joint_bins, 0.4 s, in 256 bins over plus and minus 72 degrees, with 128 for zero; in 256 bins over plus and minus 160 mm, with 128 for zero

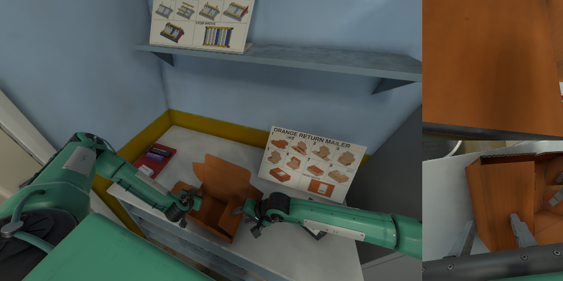R joints 70 27 -109 107 -117 41 -90, 446 36 83, 1 50 -87, 2 87 50, 57. L joints 63 53 -123 117 -15 -65 115, 490 263 41, 76 -1 -65, 2 100 0, 2. Torso joints 748. Base. Camera 130 35 767, 68 31 -66, 41 -91 0

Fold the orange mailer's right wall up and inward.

131 116 125 122 129 144 135 110 128 128 128 128 128 128 128 0 128 128 128 128
